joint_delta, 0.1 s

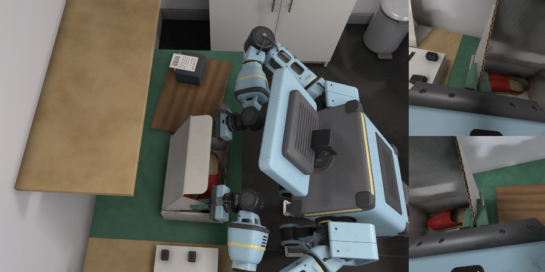R joints 146 44 -97 137 -139 88 94, 544 -152 198, 89 1 -45, 2 -100 2, 3. L joints 129 40 -79 135 -144 98 85, 547 133 200, 89 -2 -45, -3 -100 -1, 3. Torso joints 253. Base. Camera 450 458 1465, 5 -42 -91, -100 -5 -4

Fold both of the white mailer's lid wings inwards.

R494503497506485493497501 L498501494505493492493501 T501 B500500500
